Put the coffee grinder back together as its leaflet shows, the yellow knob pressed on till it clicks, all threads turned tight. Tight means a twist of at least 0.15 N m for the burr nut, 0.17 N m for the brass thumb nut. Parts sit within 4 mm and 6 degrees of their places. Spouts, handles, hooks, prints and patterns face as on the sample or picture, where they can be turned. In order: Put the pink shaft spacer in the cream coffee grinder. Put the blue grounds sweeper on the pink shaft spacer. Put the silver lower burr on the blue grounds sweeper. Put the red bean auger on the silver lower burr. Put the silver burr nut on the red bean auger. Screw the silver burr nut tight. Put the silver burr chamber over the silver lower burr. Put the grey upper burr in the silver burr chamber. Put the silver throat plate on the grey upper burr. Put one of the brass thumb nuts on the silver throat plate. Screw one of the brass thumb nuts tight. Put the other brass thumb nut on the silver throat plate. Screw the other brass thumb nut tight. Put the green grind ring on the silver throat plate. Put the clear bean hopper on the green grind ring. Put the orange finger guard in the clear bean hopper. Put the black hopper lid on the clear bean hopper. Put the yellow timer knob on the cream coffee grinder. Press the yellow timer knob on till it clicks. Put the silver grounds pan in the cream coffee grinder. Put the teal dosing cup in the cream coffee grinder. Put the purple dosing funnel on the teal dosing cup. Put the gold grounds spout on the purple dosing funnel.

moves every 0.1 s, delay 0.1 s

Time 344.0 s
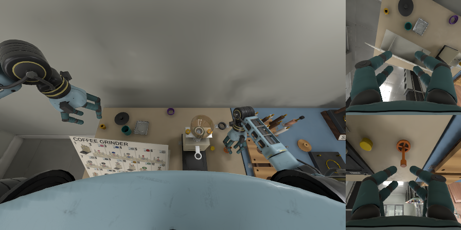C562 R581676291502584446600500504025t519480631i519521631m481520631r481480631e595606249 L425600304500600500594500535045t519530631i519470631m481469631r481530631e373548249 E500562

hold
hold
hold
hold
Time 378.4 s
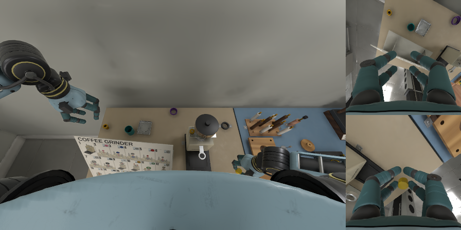C562 R579659266500600500570500429003t519489629i519507627m481517630r481482631e627551241 L425601304500600500594500534027t519522631i519478631m481478631r481521631e373548248 E500562

B500510500
B500510500
B500511500
B500511500
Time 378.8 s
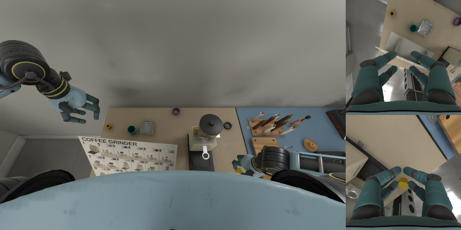C562 R579659266500600500570500429003t519489629i519507627m481517630r481482631e628551240 L425601304500600500594500534027t519522631i519478631m481478631r481521631e373548249 E500562

B501511500
B501511500
B500510499
B500510499
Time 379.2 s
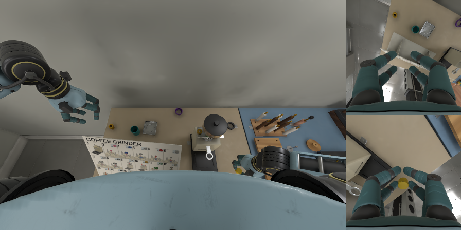C562 R579659266500600500570500429003t519489629i519507627m481517630r481482631e628551240 L425601304500600500594500534027t519522631i519478631m481478631r481521631e373548248 E500562

B500509500
B500508500
B500507500
B500507500
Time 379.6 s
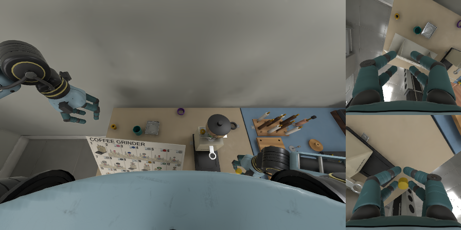C562 R579659266500600500570500429003t519489629i519507627m481517630r481482631e628551241 L425601304500600500594500534027t519522631i519478631m481478631r481521631e373548248 E500562

B500506500
B500504500
B500503500
hold
